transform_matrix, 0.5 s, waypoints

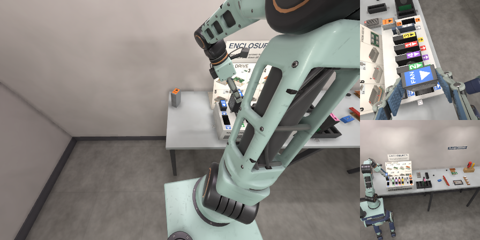R 399 -194 300, -16 -56 -81, -98 15 9, 65. Base. Head -9 53. Camera -6 123 689, 60 -9 -79, -15 -99 0
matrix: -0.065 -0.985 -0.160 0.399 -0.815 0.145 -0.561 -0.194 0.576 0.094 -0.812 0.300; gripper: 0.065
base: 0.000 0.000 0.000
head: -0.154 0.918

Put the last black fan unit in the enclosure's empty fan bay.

matrix: -0.074 -0.988 -0.138 0.402 -0.813 0.140 -0.565 -0.191 0.577 0.071 -0.814 0.191; gripper: 0.055
